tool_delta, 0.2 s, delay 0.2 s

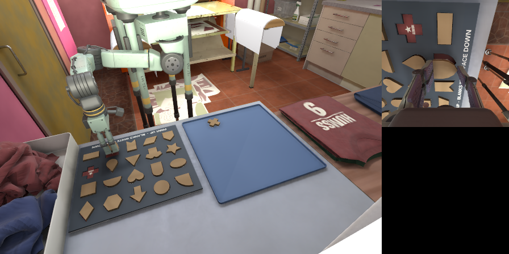R -329 507 521, 1 100 1, -33 0 94, 53. Base. Camera 558, -3 65 76, 100 5 0

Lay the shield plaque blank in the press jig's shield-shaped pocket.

R507498508500501501494 B500500500
